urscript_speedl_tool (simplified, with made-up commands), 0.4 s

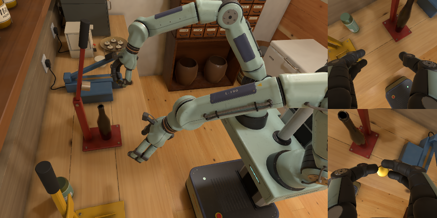R -168 665 795, -38 91 -15, -54 -9 84, 14, tips 0 -21 159, 15 6 159, -15 25 161. L -30 674 450, -52 84 15, 27 -1 96, 90, tips 0 57 177, 15 -56 179, -15 -55 178. Camera 909, 6 72 69, 100 -9 0

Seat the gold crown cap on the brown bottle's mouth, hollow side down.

right: speedl(in_tool([0.132, -0.164, 0.000, 0.17, 0.03, -0.42]), a=5)
right: rq_move(255)
right: set_thumb([0.000, 0.000, 0.000])
right: set_index([0.000, 0.000, 0.000])
right: set_middle([0.000, 0.000, 0.000])
left: speedl(in_tool([-0.067, -0.085, -0.097, 0.10, -0.16, -0.13]), a=5)
left: rq_move(104)
left: set_thumb([0.000, 0.000, 0.000])
left: set_index([0.000, 0.000, 0.000])
left: set_middle([0.000, 0.000, 0.000])
